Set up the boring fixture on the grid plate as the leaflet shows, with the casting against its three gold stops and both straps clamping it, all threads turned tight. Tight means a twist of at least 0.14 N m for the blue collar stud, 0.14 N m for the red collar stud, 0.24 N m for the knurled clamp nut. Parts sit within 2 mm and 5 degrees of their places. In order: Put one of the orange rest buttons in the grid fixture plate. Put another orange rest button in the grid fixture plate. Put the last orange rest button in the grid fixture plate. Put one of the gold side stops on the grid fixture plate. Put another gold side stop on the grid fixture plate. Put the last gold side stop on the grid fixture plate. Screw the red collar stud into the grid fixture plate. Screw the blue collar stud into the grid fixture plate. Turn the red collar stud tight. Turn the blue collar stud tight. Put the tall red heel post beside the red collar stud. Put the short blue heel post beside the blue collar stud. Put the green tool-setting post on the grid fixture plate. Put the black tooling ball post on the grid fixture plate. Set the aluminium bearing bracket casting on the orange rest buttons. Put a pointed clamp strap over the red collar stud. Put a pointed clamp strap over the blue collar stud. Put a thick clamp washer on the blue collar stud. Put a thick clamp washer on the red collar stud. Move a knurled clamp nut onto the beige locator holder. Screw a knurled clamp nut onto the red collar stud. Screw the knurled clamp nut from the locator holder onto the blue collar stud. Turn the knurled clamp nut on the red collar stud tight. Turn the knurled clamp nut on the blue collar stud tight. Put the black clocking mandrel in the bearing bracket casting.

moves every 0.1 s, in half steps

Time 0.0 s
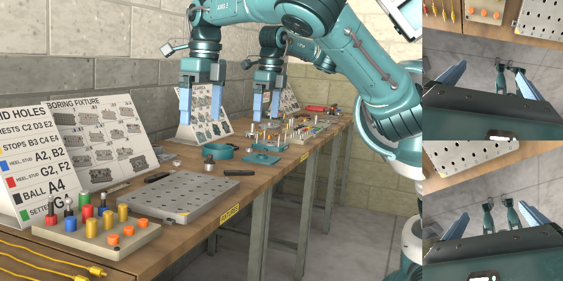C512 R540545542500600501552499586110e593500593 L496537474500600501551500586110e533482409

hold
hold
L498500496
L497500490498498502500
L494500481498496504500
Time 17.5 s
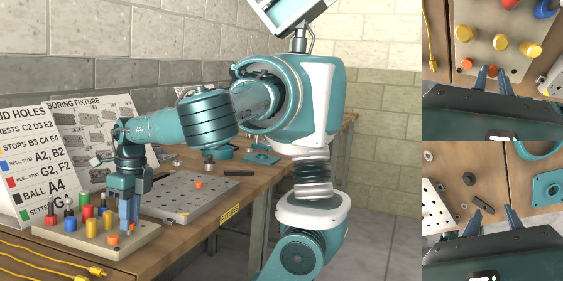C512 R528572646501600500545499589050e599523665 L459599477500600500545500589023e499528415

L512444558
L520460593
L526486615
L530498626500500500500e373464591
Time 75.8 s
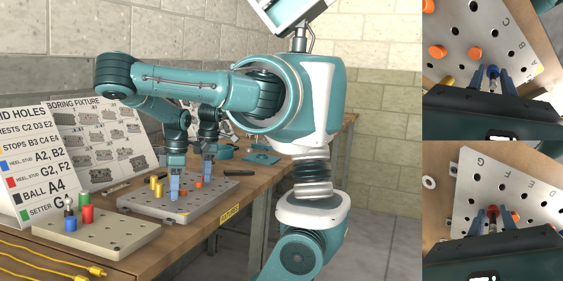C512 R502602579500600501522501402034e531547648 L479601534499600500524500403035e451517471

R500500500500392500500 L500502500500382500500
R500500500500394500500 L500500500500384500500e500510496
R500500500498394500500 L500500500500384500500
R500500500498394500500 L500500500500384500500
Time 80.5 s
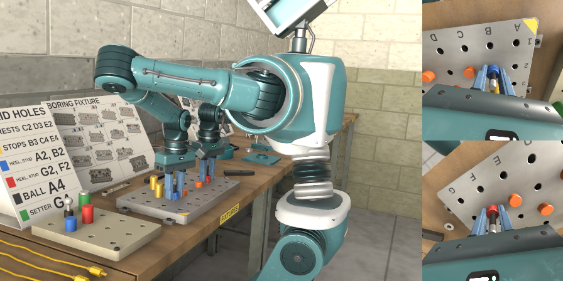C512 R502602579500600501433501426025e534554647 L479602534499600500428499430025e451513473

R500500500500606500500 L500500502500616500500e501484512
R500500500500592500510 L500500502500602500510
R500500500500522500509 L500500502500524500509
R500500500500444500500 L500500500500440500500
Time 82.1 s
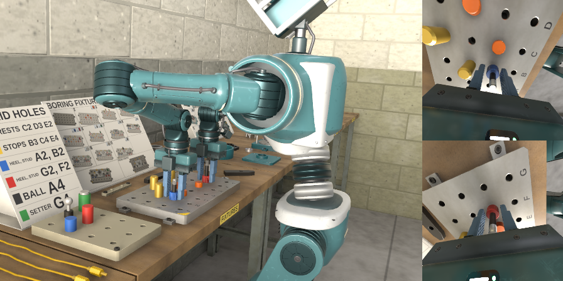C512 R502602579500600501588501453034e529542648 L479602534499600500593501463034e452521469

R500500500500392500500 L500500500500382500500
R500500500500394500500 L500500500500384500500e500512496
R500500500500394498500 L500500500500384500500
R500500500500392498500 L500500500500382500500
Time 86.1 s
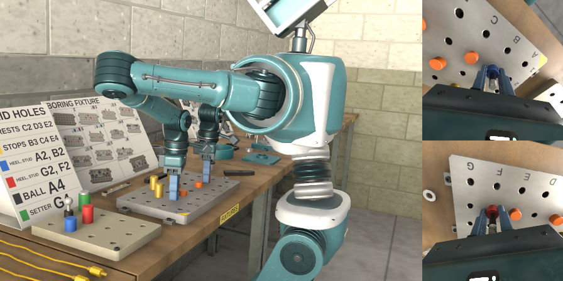C512 R502603579500600501483501401025e532550647 L479602534499600500482500402025e451516472

R500500500500606500500 L500500502500616500500
R500500500500606500500 L500500502500616500500
R500500500500606500500e507520493 L500500502500616500500e501482510
R500500500500606500500 L500500502500616500500
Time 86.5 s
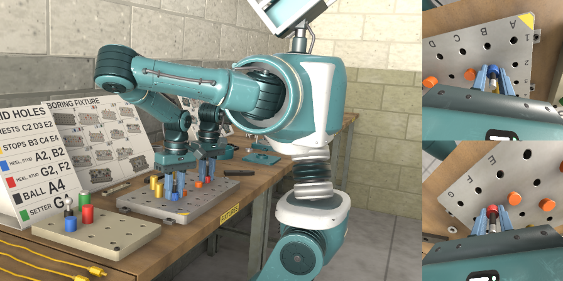C512 R502603579500600501420500440025e534555646 L479602534499600500416499446025e451513474

R500500500500594500510 L500500502500604500510
R500500500500524500509 L500500502500528500509
R500500500500448500500 L500500500500444500500
R500500500500406500500 L500500500500396500500e499510492
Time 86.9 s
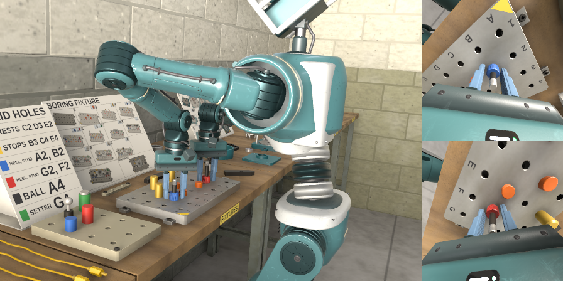C512 R502603579500600501410500457034e535557646 L479602534499600500406499467034e451512474

R500500500500398500500 L500500500500388500500
R500500500500396500500 L500500500500388500500
R500500500500396500500 L500500498500388500500e501514494
R500500500500396500500 L500500498500388500500
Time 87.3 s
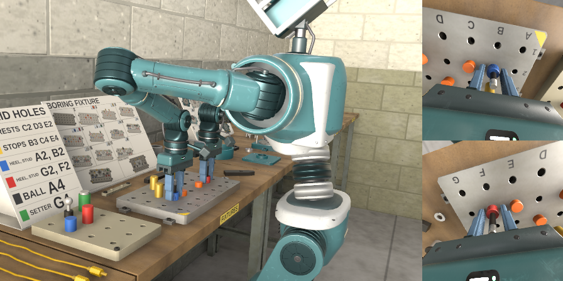C512 R502603579500600501462501407034e533552647 L479602534499600500459499409034e451515473

R500500502500398500500 L500500500500388500500
R500500500500398500500 L500500500500388500500
R500500500500398500500 L500502500500388500500e500514496
R500500500500398500500 L500500500500390500500
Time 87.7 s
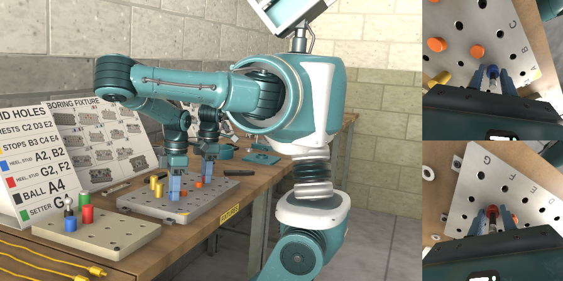C512 R502603579500600501534501406034e531547648 L479602534499600500536500407034e451518471

R500500500500396500500e490470503 L500500500500388500500
R500500500500398500500 L500500500500390500500
R500500500500398500500 L500500500500390500500e500510496
R500500500500398498500 L500500500500388500500
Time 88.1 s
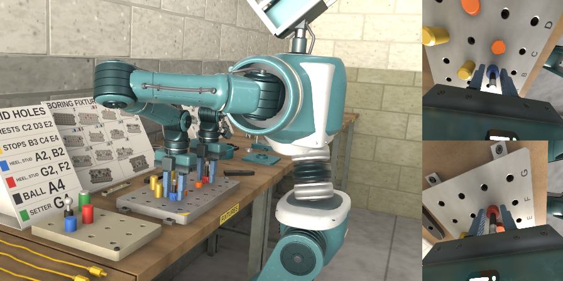C512 R502603579500600501589501454034e529541649 L479602534499600500592501461034e451521470

R500500500500398500500 L500500500500388500500
R500500500500396500500 L500500500500388500500
R500500500500396500500 L500500500500388500500e499512494
R500498500500398500500 L500500500500388500500
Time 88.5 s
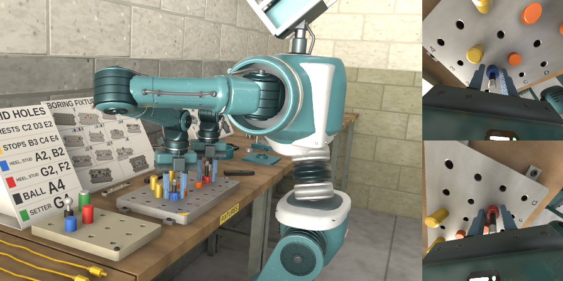C512 R502603579500600501597500525034e528538648 L479602534499600500592501539034e452524468

R500500500500396500500 L500502500500388500500
R500500500500396500500 L500500500500388500500
R500500500500396498500 L500500500500388500500e502514496
R500498500500398498500 L500500500500390500500
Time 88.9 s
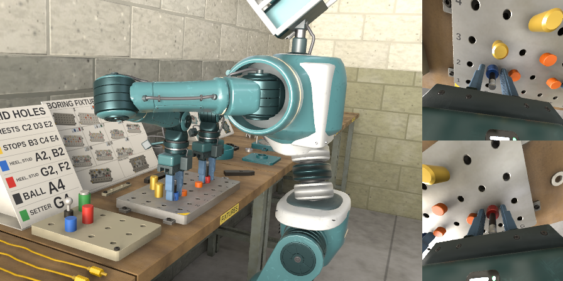C512 R502603579500600501554499584034e527534648 L479602534499600500535501594034e452528467

R500500500500398500500 L500500500500390500500
R500500500500396500500 L500500500500388500500e503516494
R500500500500404500500 L500500500500396500500
R500500500500438500500e494486495 L500500500502432500500
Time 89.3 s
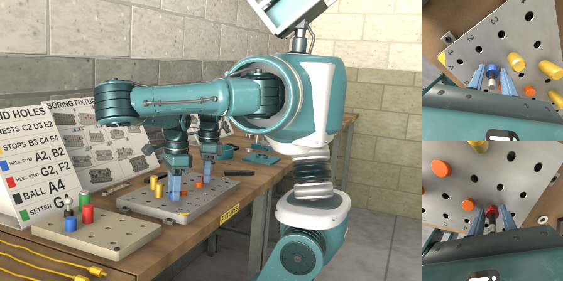C512 R502603579500600501485499599034e526530648 L479602534500600500460500592034e453531466

L500500500500472502500
L500500500
R500500500500500500485 L500500500500500500485
hold
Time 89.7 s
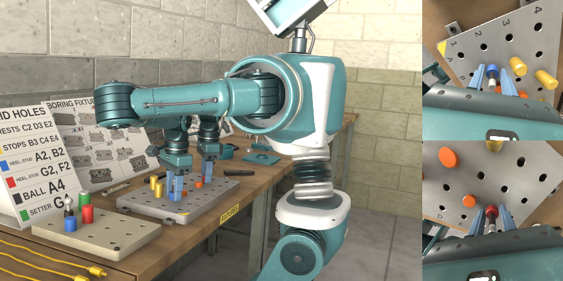C512 R502603579500600501474499597028e526529648 L479602534499600500448500586033e453531466

L500500500
hold
hold
R500500500500500500492 L500500502500502500492
hold
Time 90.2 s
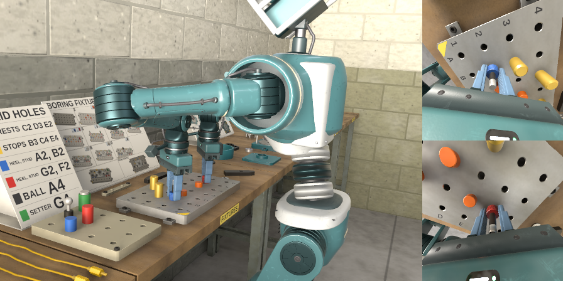C512 R502603579500600501474499597025e526529648 L479602534499600500449500586025e453531466

hold
R500500500500542500500 L500500502500544500500e498490504
R500500500500582500500 L500500502500590500500
R500500500500602500500 L500500502500612500500e495478506
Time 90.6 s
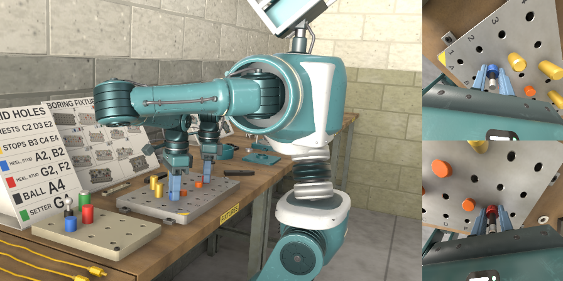C512 R502603579500600501502499600025e526531648 L479602534499600500477500597025e453530466

R500500500500602500500 L500500502500612500500
R500500500500604500500 L500500502500614500500
R500500500500602500500 L500500502500612500500
R500500500500602500500 L500500502500614500500e497480510
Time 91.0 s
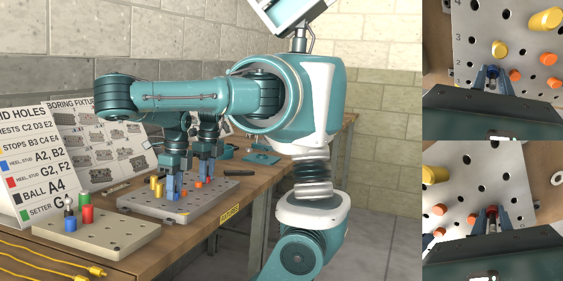C512 R502603579500600501569499572025e527535648 L479602534499600500554501584025e452527467

R500500500500600500500 L500500502500612500500
R500500500500602500500 L500500500500612500500
R500500500500604500500 L500500500500614500500
R500500500500602500500e504514500 L500500500500614500500e497482510
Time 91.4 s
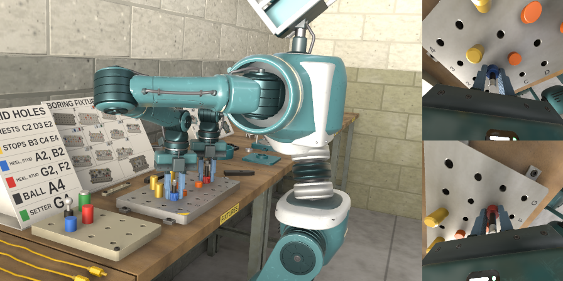C512 R502603579500600501599500517025e529539648 L479602534499600500596501529025e452524468

R500500500500602500500 L500500502500612500500
R500500500500602500500 L500500502500612500500
R500500500500604500500 L500500502500614500500
R500500500500604500500 L500500500500614500500e499482508
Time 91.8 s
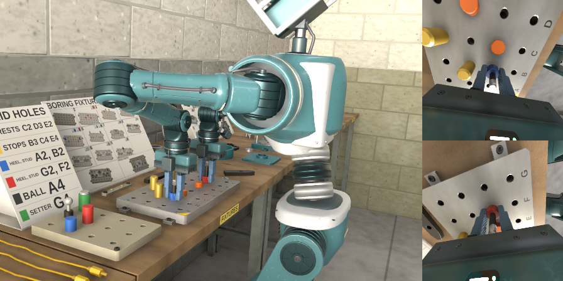C512 R502603579500600501579500439025e530543648 L479602534499600500582501442025e451521470

R500500500502602500500 L500500500500614500500
R500500500502602500500 L500500502500612500500
R500500500500602500500 L500500502500612500500e499484510
R500500500500602500500 L500500502500612500500
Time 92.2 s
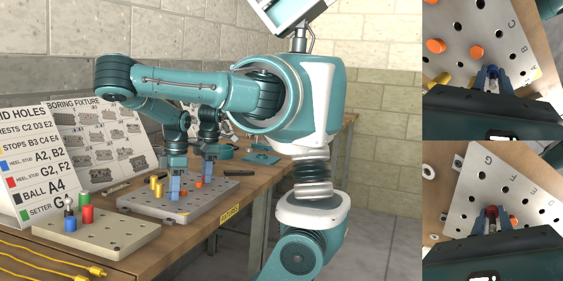C512 R502603579500600501518501402025e531548648 L479602534499600500515500401025e451517472

R500500500500604500500 L500500502500614500500
R500500500500602500500 L500500502500614500500e499480510
R500500500500598500500 L500500502500608500500
R500500500500584500500 L500500502500590500500
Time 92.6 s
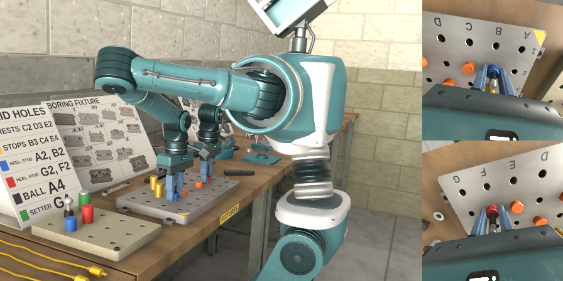C512 R502603579500600501456501410025e533553647 L479602534499600500447499415025e451513474

R500500500502570500500 L500500502500572500500
R500500500500560500500 L500500502500562500500
R500500500500554500500 L500500502500554500500
R500500500500536500500 L500500502500534500500
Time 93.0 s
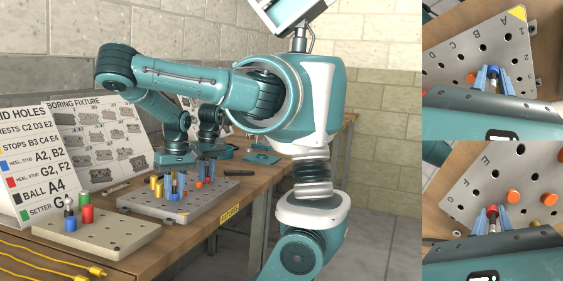C512 R502603579500600501416501446025e535556646 L479602534499600500410499456025e451512474

L500500502500516500500
hold
hold
R500500502500516500500e500498502
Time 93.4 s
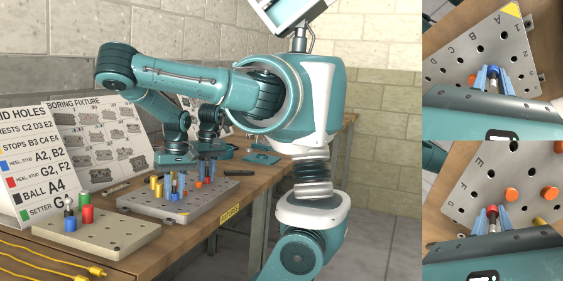C512 R502603579500600501413501451025e535557646 L479602534499600499407499462025e451512475

R500500502500530500500
R500500500500524500500
R500500500
R500500500500502500500
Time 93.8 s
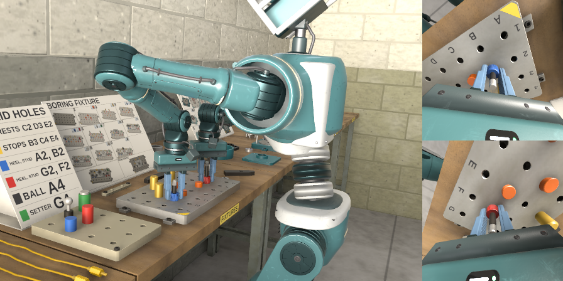C512 R502603579500600501407500463025e535557646 L479602534499600499407499462025e451512475

hold
R500500500500504500500
R500500500500516500500
R500500500500528500500
R500500500500524500500
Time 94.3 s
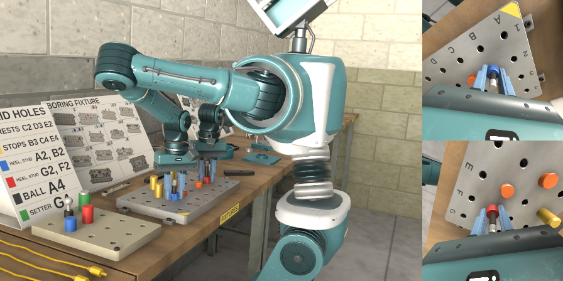C512 R502603579500600501404500473026e535558645 L479602534499600499407499462025e451512475

hold
hold
R500500500500500500511 L500500502502500500511
hold
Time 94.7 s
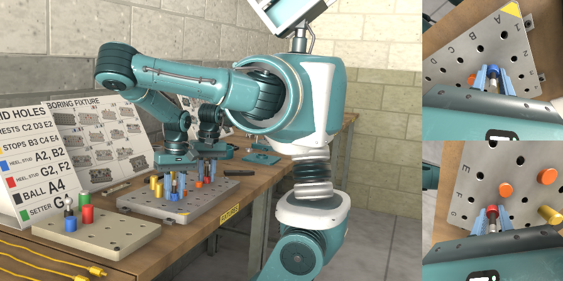C512 R502603579500600501403500477030e535558645 L479602534499600500407499463031e451512474

hold
R500500500
R500498500 L500498500
R500486500 L500484500
R500466500 L500466500500498500500
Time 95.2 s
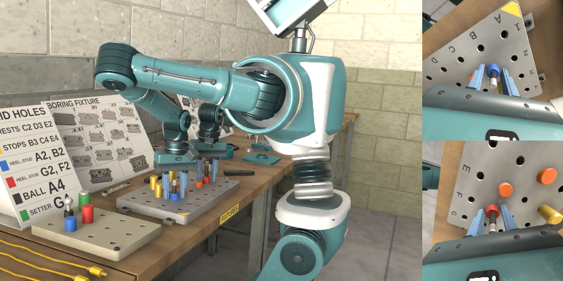C512 R502603579500600501403500477036e535558645 L479602534499600500407499462036e452512474

R500436500e477456508 L500434498500492500500e512456483
R500412502500496500500e466414514 L496410496498484500500
R501400506500474500500e470392521 L474406477498460500500
R506404515500448498500e487390525 L451428452500436500500
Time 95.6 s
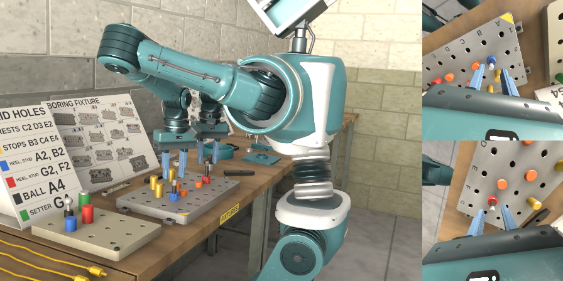C512 R502586580500600501405500470036e529543648 L477585533499600500414499450036e455502467

R512416534500430498500e515418530 L431458432500424500500
R520430553500424500500e544434541 L420484423500422500503
R528456574500424500500e571460552 L416500420498422500500e543550404
R531476586500424500514e591480554 L414502418498422500500e546552414
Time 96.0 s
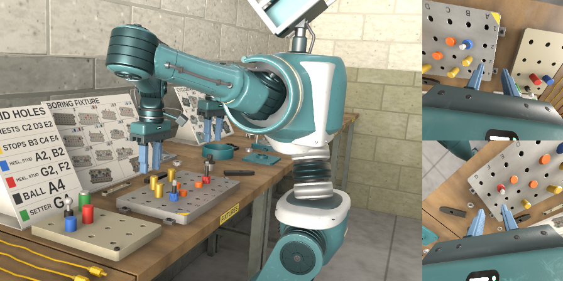C512 R506571590499600501432500426036e538528657 L462579518500600501453500412039e465506445

R532492590500424498500 L413502416498422500500
R534498592500424498500 L410500418498422502500
R534500590500424498500 L412502418498422502500
R534500592500424500500 L414508418498422502500
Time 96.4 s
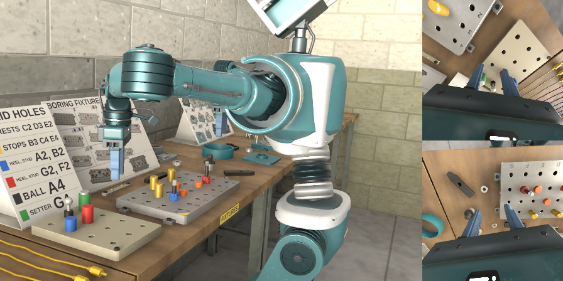C512 R513570609500600500480500402050e560528666 L444579501500600501507501400039e473514432

R534500592500422500500 L425534429498424500500
R534500590502422500500 L445558448498432500500
R532502590502424500500 L469560470498454502500
R534502592500424500500 L487546489500474502500
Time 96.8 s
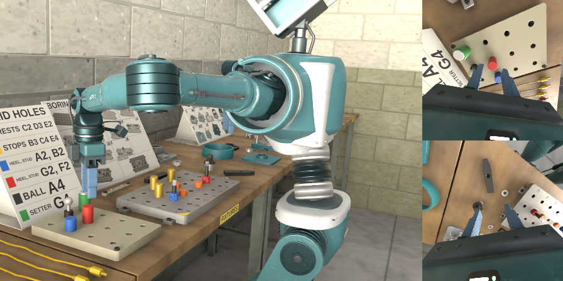C512 R521570628500600500534500406050e583527668 L432588490500600500552500414039e475518430

R534500590500424500500 L498524500
R533500586500426500500
R521506563502442500500
R512514536502462500500
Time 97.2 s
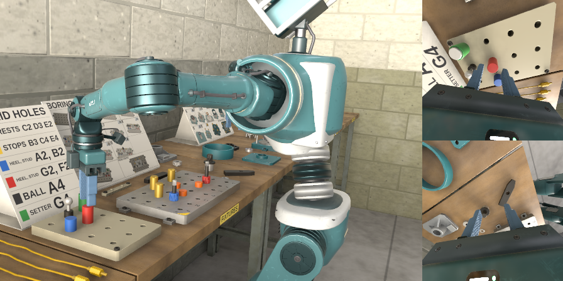C512 R527570644500600500575500433050e598525665 L432591490500600500555501416039e475518430

R504512515500482498500
R502504504500494498500
hold
hold
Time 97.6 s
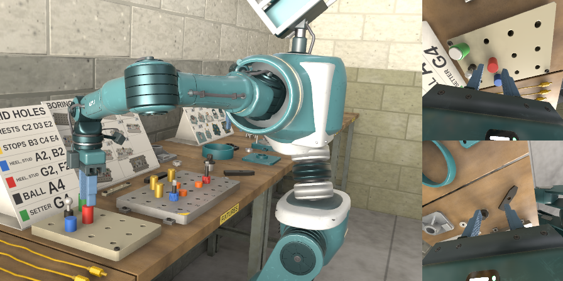C512 R528572646501600500580499440050e599525665 L432591490500600500555501416039e475518430

L500508500
L498518498
L498528498e496516502
L500532500
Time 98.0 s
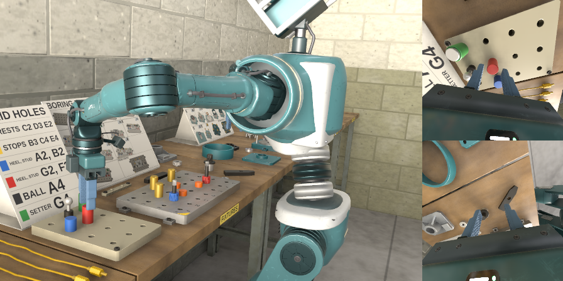C512 R528572646501600500580499440050e599525665 L431594490500600500555501416039e474519431

L500530500
L500520500500500500477
hold
L500502500
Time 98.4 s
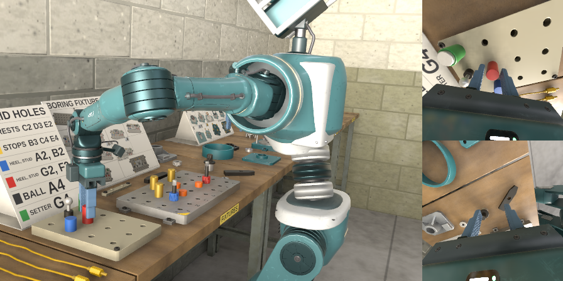C512 R528572646501600500580499440050e599525665 L431599489500600500555500416031e474521431

hold
hold
hold
L500498500
L500484500
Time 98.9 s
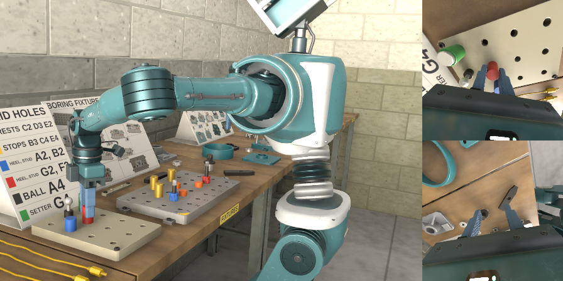C512 R528572646501600500580499440050e599525665 L432599489500600500555500416025e474521431

L500464502500496502500
L504434515500482502500
L512416534500466500500
L524430571500454498500
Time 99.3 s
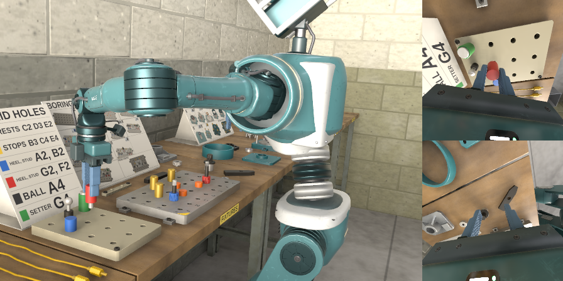C512 R528572646501600500580499440050e599525665 L433585494499600500568501427025e474519431

L535460602500450498500e449464559
L543484621500448500500
L543494625500446500500
L545500624500446500500
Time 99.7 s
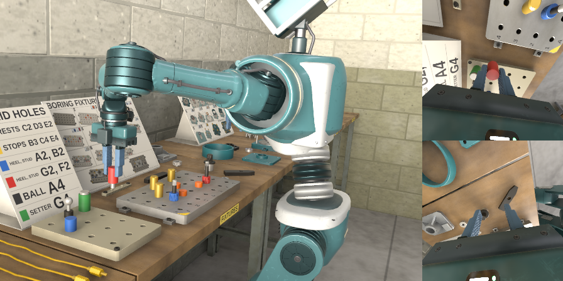C512 R528572646501600500580499440050e599525665 L442582519499600499590500457025e463513445

L545500624500446500500e446480609
L545498626502444500500e455478614
L543498625502446500500e465480619
L543500625502446500500e473490620
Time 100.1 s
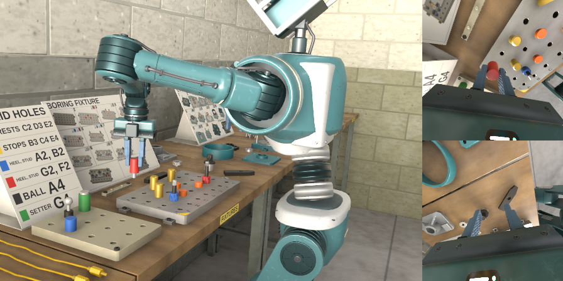C512 R528572646501600500580499440050e599525665 L450582541499600499599501490025e453508469

R500500500 L545500624502446500500e483494621
L553500621502446500500e494494624
L564498616502446500500e505492621
L579498603502446500500e514492612
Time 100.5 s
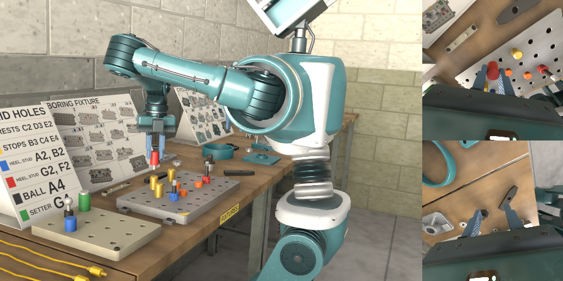C512 R528572646501600500580499440050e599525665 L463582569499600499595501532025e452507495

L591498588502446500500e521492603
L605500572502446500500e526490591
L616498559502446498500e533488588
L624498548500446498500e539486585
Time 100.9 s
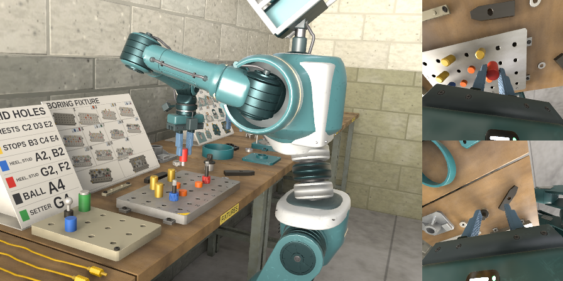C512 R528572646501600500580499440050e599525665 L486582583499600500576501566025e457505516

L622502540500446500500e545486583
L609522532500448500500
L584542525502454500500
L547548515500468498500
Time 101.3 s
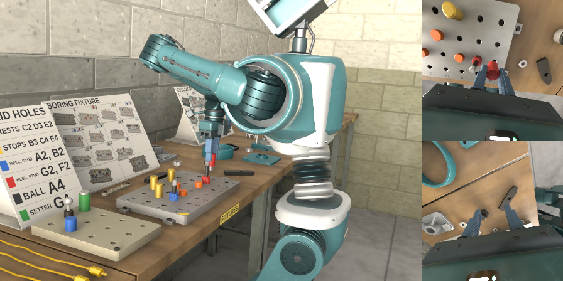C512 R528572646501600500580499440050e599525665 L506588590498600500549501587025e466505532

L515538506500484498500
L502522500
L498508498502498500500
hold
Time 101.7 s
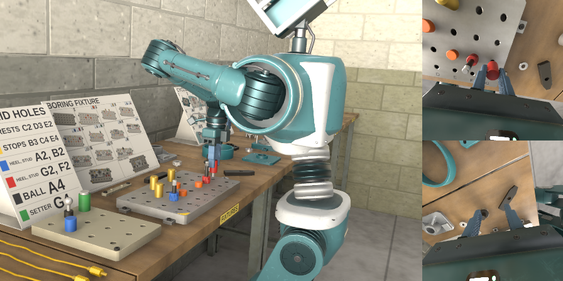C512 R528572646501600500580499440050e599525665 L507593590499600500545500589025e467508534

L498498500
hold
hold
L502504500
L502512500
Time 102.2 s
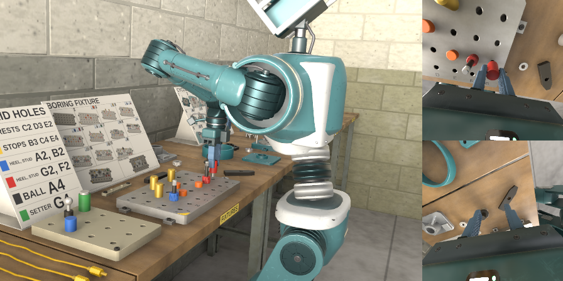C512 R528572646501600500580499440050e599525665 L507593590499600500545500589025e467508534

L502524500
L500530500
L500524500
L500514500
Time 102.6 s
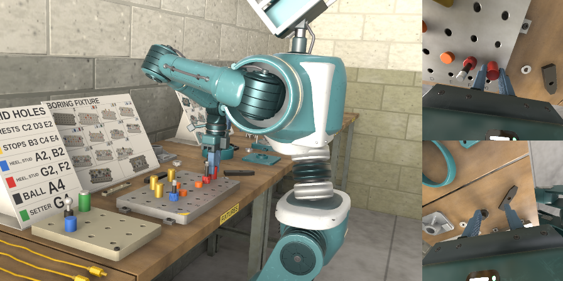C512 R528572646501600500580499440050e599525665 L507598590499600500545500589025e467511535

hold
hold
hold
L500502500500500500511
hold
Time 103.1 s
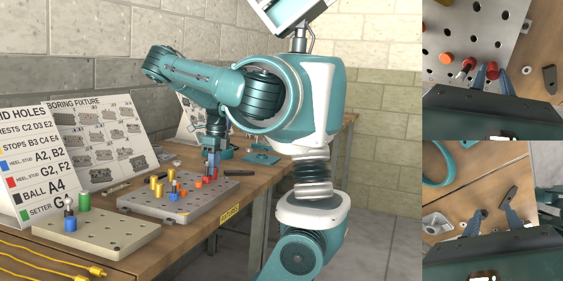C512 R528572646501600500580499440050e599525665 L507599590499600500545500589028e467511536

hold
hold
L500490500e502490500
L500476500e504478498
